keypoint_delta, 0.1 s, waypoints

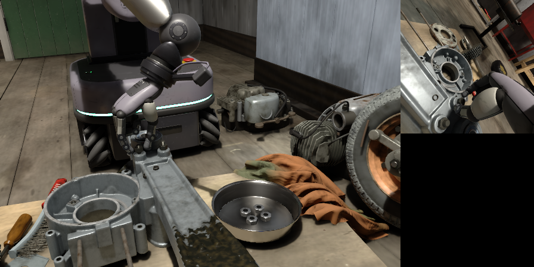R -117 255 553, 0 100 -1, -89 0 -45, 8, tips 13 24 104, 13 54 105, 6 35 60, -8 34 54. Camera 465, -1 39 92, 100 4 0

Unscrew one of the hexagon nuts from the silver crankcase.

R501501502495500495500500506t500500499i500499500m500500502r500500501
